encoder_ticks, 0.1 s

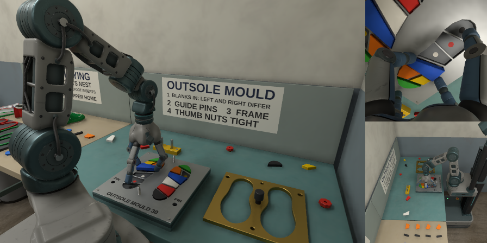R joints -66 78 5 129 0 46 -102, 411 89 50, 0 0 -100, 1 100 0, 58, tips 0 -39 157, 97 0 156, 0 38 157, -97 0 156. Torso joints 515. Base. Camera -133 -315 450, 84 42 -34, 44 -90 0
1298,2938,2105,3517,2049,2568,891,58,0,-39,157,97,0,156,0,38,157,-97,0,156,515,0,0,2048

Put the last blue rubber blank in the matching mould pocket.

1299,2938,2109,3519,2049,2562,890,43,0,-37,157,97,0,156,0,35,157,-97,0,156,515,0,0,2048
